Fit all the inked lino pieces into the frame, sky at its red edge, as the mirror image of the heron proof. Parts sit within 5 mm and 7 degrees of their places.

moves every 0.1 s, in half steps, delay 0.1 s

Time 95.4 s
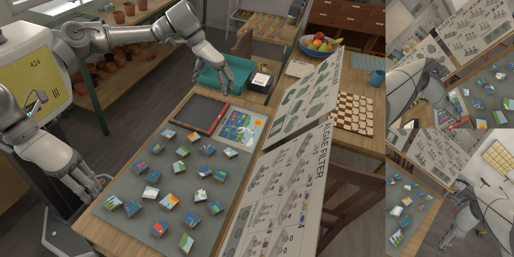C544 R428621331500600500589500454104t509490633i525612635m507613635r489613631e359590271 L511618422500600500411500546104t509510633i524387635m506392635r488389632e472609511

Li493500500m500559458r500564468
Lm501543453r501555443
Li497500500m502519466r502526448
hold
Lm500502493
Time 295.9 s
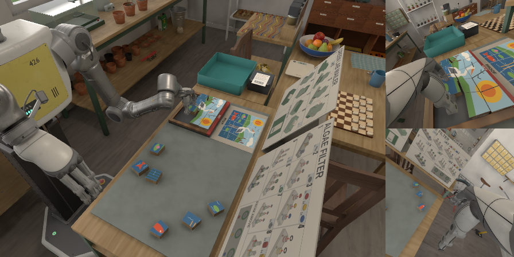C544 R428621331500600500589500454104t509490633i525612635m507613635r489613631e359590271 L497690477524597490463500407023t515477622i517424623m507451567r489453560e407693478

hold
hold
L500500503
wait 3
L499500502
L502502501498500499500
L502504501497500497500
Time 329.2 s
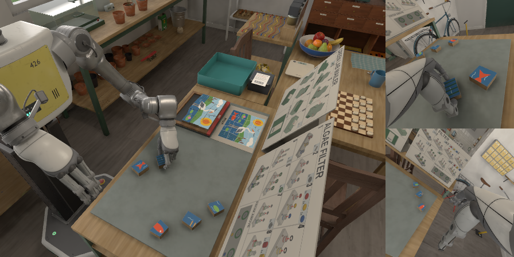C544 R428621331500600500589500454104t509490633i525612635m507613635r489613631e360591271 L466700406474596489460499592036t513486627i516413628m507453580r489457571e421685499

L499498502501500498500
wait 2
Lt500498498i500502498
Lt501495495i500505495
Lt502492496i501508496
Lt502490497i501509497
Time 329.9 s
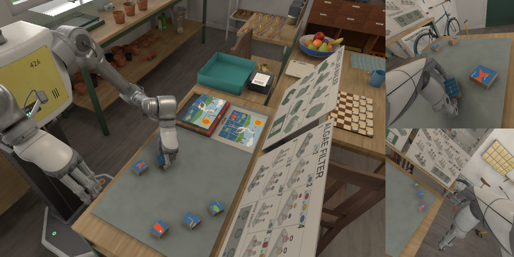C544 R428621331500600500589500454104t509490633i525612635m507613635r489613631e360591271 L466700406475596490460499592033t514483625i516415626m507453580r489457571e421685499

Lt499501503i500501500
Lt499498503i500505499m500500498r500500498
Lt500492501i502510498m500500496r500500497
Lt501488499i502511498r500500497
Lt501487497i502512496m500500496r500500497
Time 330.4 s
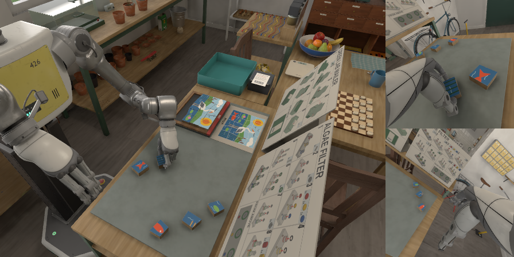C544 R428621331500600500589500454104t509490633i525612635m507613635r489613631e360591271 L466700406475596490460499592029t514481626i517419624m507453578r489457569e421685499

Lt501487495i501512496m500500497r500500497
Lt501487495m500500497r500500497
L499496502t501487496m500500497r500500497
L499488502t501487497m500500497r500499497
L499470502t501487497m500500497r500499497
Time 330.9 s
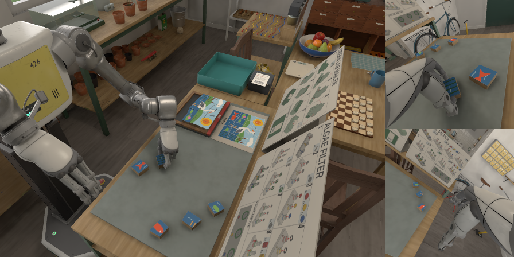C544 R428621331500600500589500454104t509490633i525612635m507613635r489613631e360591271 L466700406475596490460499592028t514481623i517420624m507453573r489457565e421685499

L499454502t501487497m500500497
L502450507500496500500t501488498m500499497r500499498
L503454515500490500500t501488498
L508466531500482500500t501488498m500499498r500499499
L512478544500476500500t501488498m500499499r500498499
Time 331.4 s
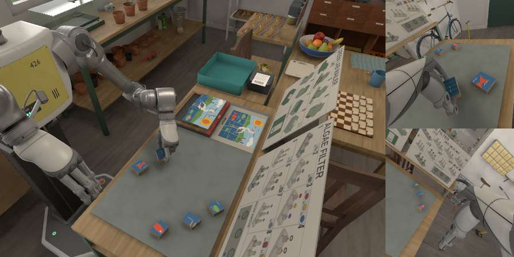C544 R428621330500600500589500454104t509490633i525612635m507613635r489613631e360591271 L466689408476596489455499590028t514481623i517420624m507452569r489455561e425683500

L516490558500468500500t501488498
L518496565500462500500t501488498e454510526
L520498567500460500500t501488498e452512522
L520500567500462500500t501488498e453510521
L520500567501462498500t501488498
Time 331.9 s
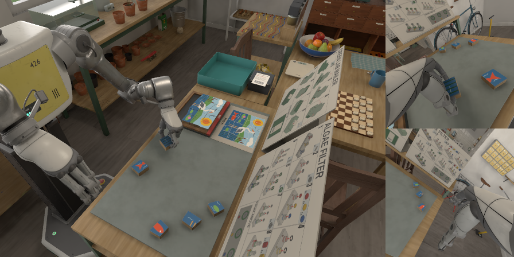C544 R428621331500600500589500454104t509490633i525612635m507613635r489613631e359591271 L472687423480596481430499572029t514481623i517420624m507451568r489453560e413685507

L520500567501460498500t501488498
L520500567501460498500t501488498
L518500568500462500500t501488498
L520500567500462500500t501488498
L520498567501460498500t501488498
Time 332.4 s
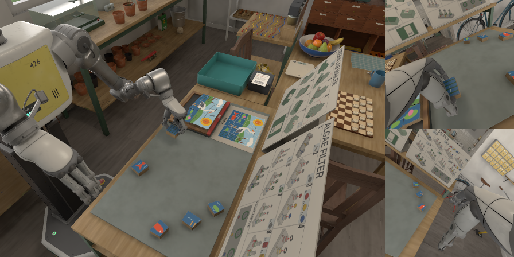C544 R428621331500600500589500454104t509490633i525612635m507613635r489613631e360591271 L477688440488596475410500543029t514481623i517420624m507451568r489453560e403686511

L518498565503460500500t501488498
L518500565503460500500t501488498
L518500565503460500500t501488497
L520500567501462498500t501488497
L520500567501462498500t501488498
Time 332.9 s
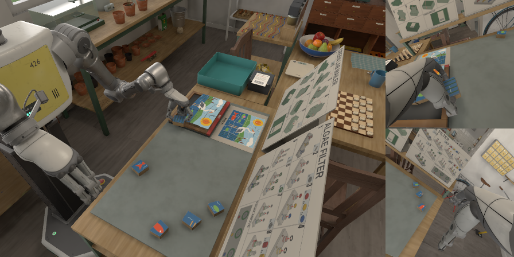C544 R428621331500600500589500454104t509490633i525612635m507613635r489613631e360591271 L483687457497596473400499509029t514481623i517420624m507451568r489453560e396688511

L518500565500460500500t501488498
L519498564502460501500t501488498
L519498564503460500500t501487498
L521500562503460500500t501487498
L519500564501460498500t501488498
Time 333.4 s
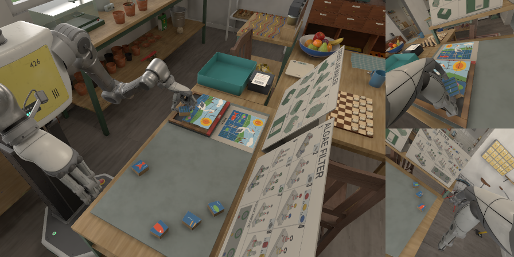C544 R428621331500600500589500454104t509490633i525612635m507613635r489613631e360591271 L489688474506596474403499474029t514481623i517420624m507451568r489453560e394689509

L519498564501462498500t501488498
L519498564503462500500t501487498
L519500564502460501500t501487498
L519500564502460501500t501487498
L519498564503460500500t501487498
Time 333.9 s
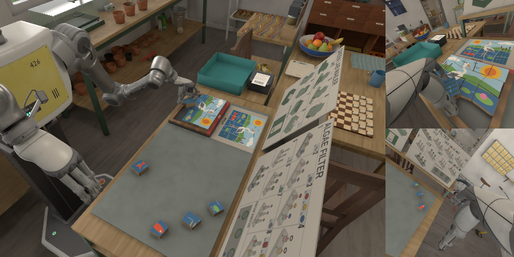C544 R428621331500600500589500454104t509490633i525612635m507613635r489613631e360591271 L495688491515596478418499442029t514481623i517420624m507451568r489453560e397690505

L521498562501460498500t501487498
L521498562501460498500t501487498
L519500561503462500500t501487497
L518500552502466501500t501487497
L515502541502474501500t501488498e525494498
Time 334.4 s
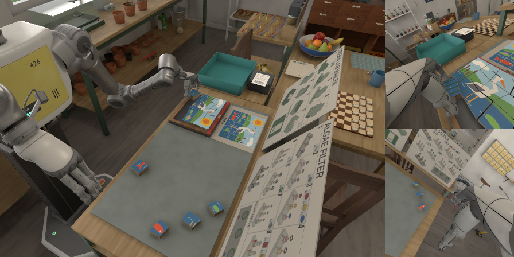C544 R428621331500600500589500454104t509490633i525612635m507613635r489613631e360591271 L500688507521597485443500418029t514481623i517420624m507451568r489453560e404690502

L509502526501482498500t501488498i502512497e517496501
L503502518501488498500
L501504508t501488498
L500504503t501488498
hold
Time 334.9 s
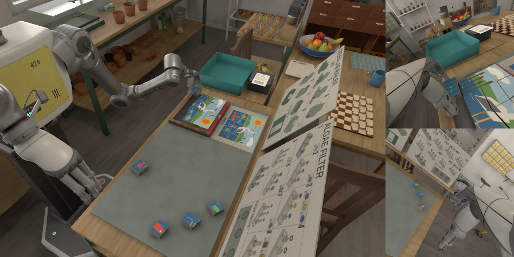C544 R428621331500600500589500454104t509490633i525612635m507613635r489613631e360591271 L502689513523596488453500412029t515481623i517420624m507451568r489453560e405690502

hold
hold
L497498500
hold
L496498499
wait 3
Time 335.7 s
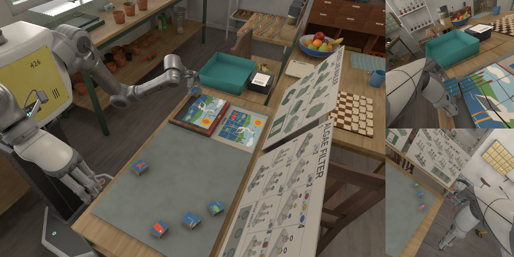C544 R428621331500600500589500454104t509490633i525612635m507613635r489613631e360591271 L502689513523597488453500412029t515481623i517420624m507451568r489453560e405690502

L497500500500498500500
L494504500500494497500
L494508500500494494500
L496510499
L497510500
L498510499
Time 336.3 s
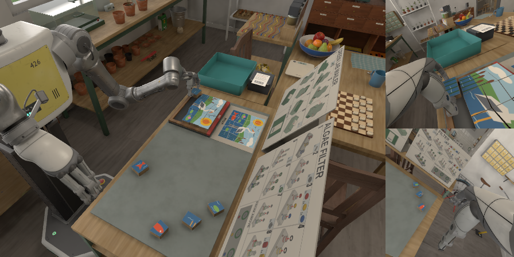C544 R428621331500600500589500454104t509490633i525612635m507613635r489613631e360591271 L502692513526596488456501410029t515481623i517420624m507451568r489453560e403691501

L501510498
L503510497
L503508500
L502508501
L500510503
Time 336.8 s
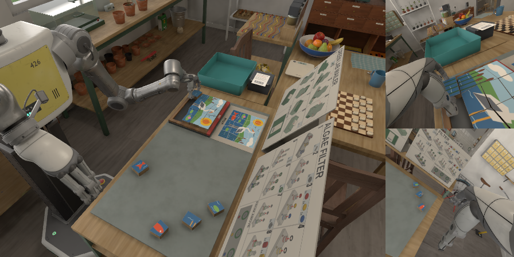C544 R428621331500600500589500454104t509490633i525612635m507613635r489613631e360591271 L503695513526596488456501410029t515481623i517420624m507451568r489453560e402691500

L499510502
L499510502
L499508502
hold
hold
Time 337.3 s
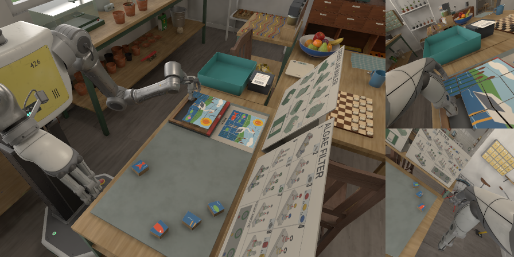C544 R428621331500600500589500454104t509490633i525612635m507613635r489613631e360591271 L503697513526596488456501410029t515481623i517420624m507451568r489453560e401692500

hold
Lt501492499i501507499
Lt500499500i500501500
Lt500501501i500499500
hold
Lt500501502
Li500499500
Lt499504504i500497503
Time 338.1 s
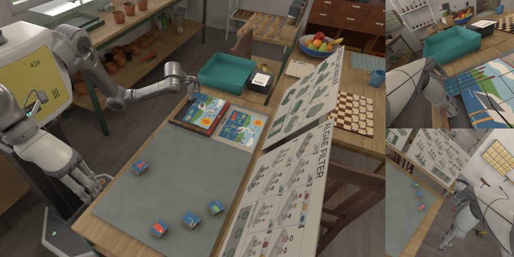C544 R428621331500600500589500454104t509490633i525612635m507613635r489613631e360591271 L503697513526596488456501410033t514483625i517417624m507451568r489453560e401692500

Li500496503
Lt500502502m500501502r500501502
Lt500499500i499496502
L499494502t500498499
L499476502i499496502m500500501
L498462499t500500499i500498501m500500501r500500501
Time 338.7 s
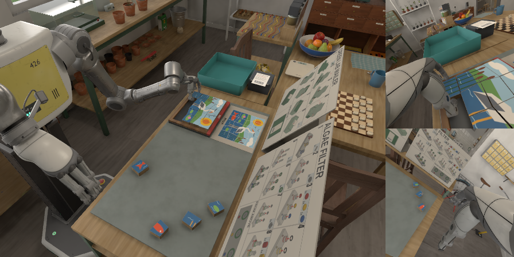C544 R428621331500600500589500454104t509490633i525612635m507613635r489613631e360591271 L503696513526596488456501410035t514484627i516413628m507452570r489454562e402691500

L499462489500504500500i500501500m500500505r500502504
L502474473500512500500m500500507r500501506e515494505
L505486451500522500500t500501500m500500507r500501506e506496502
L506496434500528500500m500500505r500501505e503500497
L509498418498534499500m500500503e504502493
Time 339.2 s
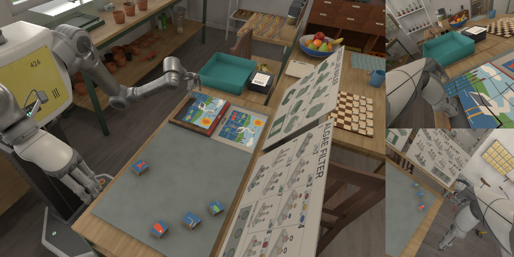C544 R428621331500600500589500454104t509490633i525612635m507613635r489613631e360591271 L504690506524596486447501415036t514485626i516413628m507453577r489455568e404691500

L510498408497540500500r500501502
L509498406499542502500m500500501
L509498406500540500500
L512498405498540499500
L511498404497542500500
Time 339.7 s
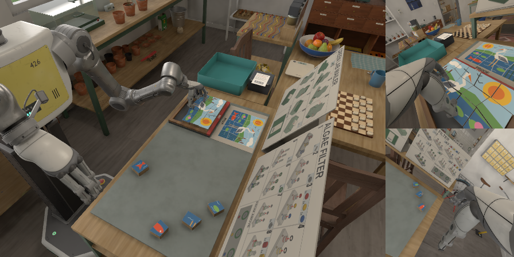C544 R428621331500600500589500454104t509490633i525612635m507613635r489613631e360591271 L506690482518596479421501438036t513485626i516413628m507453580r489457571e407691497

L509498406497542500500e525494495
L511498407498540499500
L512496405498540499500
L511498407500540500500
L512498405500540500500
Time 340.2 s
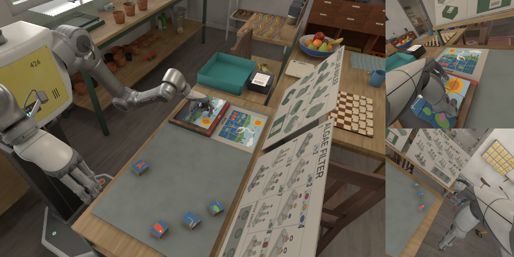C544 R428621331500600500589500454104t509490633i525612635m507613635r489613631e360591271 L509690459510596474406501467036t513485626i516413628m507453580r489457571e412690495

L511498404497542500500
L511496404497542500500
L512496405497540500500
L512496405498540499500
L512498405498540499500
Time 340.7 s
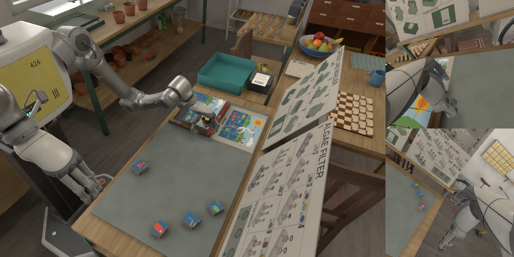C544 R428621331500600500589500454104t509490633i525612635m507613635r489613631e360591271 L512690432498596473400500506036t513485626i516413628m507453580r489457571e425686489

L511498404498540499500
L512496403498540499500
L512496405500540500500
L512496405499540502500
L512498403497542500500
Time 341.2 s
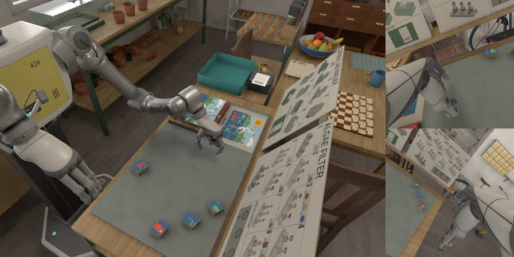C544 R428621331500600500589500454104t509490633i525612635m507613635r489613631e360591271 L514690407489596476409500542036t513485626i516413628m507453580r489457571e439680480

L512496403498540499500
L512496405498540499500
L511498404498540499500
L512506403497540500500
L512510403498540499500
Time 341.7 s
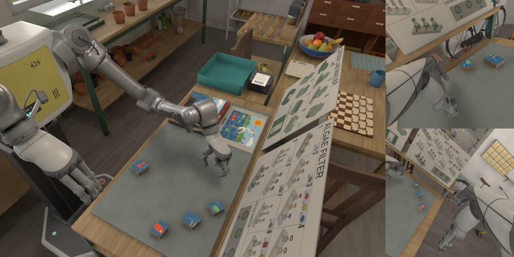C544 R428621331500600500589500454104t509490633i525612635m507613635r489613631e360591271 L517690382480596481430500571036t513485626i516413628m507453580r489457571e452670466

L511512404498540499500
L510510408498536499500
L508504423498530499500
L505498444498524499500
L504496464498516499500
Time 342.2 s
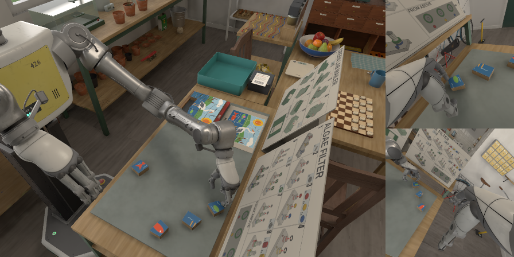C544 R428621330500600500589500454104t509490633i525612635m507613635r489613631e360591271 L520693359475596488456500590036t513485626i516413628m507453580r489457571e461657448

L501496480498508499500
hold
hold
hold
L495504496502502501500t500498497i500503497
